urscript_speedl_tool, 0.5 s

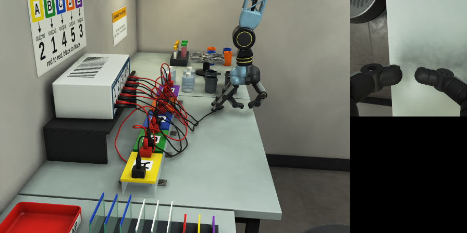R 291 521 1324, 13 99 -1, -98 13 12, 15, tips 0 -20 158, 30 124 158, 0 18 160, -30 125 157. Base. Camera 550, 1 39 92, 100 -2 0

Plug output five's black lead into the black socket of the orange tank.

speedl(in_tool([-0.031, 0.108, -0.088, -0.25, -0.13, 0.67]), a=5)
rq_move(229)
set_thumb([0.000, 0.000, 0.000])
set_index([0.000, 0.003, -0.001])
set_middle([0.000, 0.000, 0.000])
set_ring([0.000, 0.000, 0.000])
set_base([0.000, 0.000, 0.000])
